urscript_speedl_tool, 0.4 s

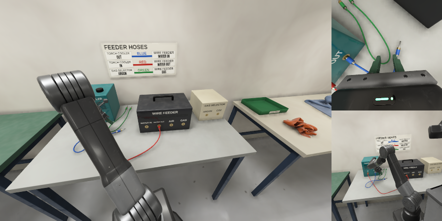R -403 509 621, 27 90 34, 79 0 -62, 34. Base. Camera 600, 0 55 83, 100 0 0

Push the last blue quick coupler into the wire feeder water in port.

speedl(in_tool([-0.006, 0.070, 0.025, -0.27, 0.01, 0.54]), a=5)
rq_move(177)
set_base([0.000, 0.000, 0.000])
